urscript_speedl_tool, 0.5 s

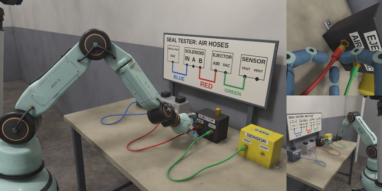R 228 489 962, 66 54 52, 75 -42 -51, 21, tips 0 -19 132, 16 9 132, -16 9 132. Base. Camera 1388, 0 32 95, 100 0 0

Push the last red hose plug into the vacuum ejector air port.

speedl(in_tool([-0.001, 0.000, -0.001, 0.00, 0.00, 0.00]), a=5)
rq_move(238)
set_thumb([0.000, 0.014, 0.001])
set_index([-0.011, -0.007, 0.002])
set_middle([0.010, -0.007, 0.001])
set_base([0.000, 0.000, 0.000])
